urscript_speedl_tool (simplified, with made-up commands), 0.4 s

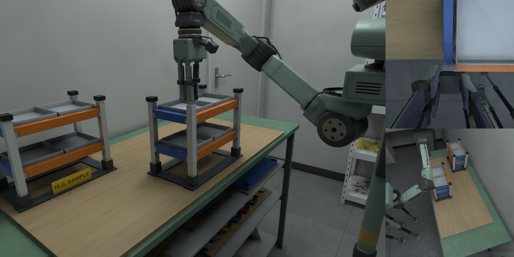R -7 152 781, 0 100 -1, 60 1 80, 26. Base. Camera 461, 0 31 95, 100 1 0

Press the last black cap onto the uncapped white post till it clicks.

speedl(in_tool([-0.001, -0.007, 0.017, -0.03, 0.02, 0.00]), a=5)
rq_move(220)
set_base([0.000, 0.000, 0.000])
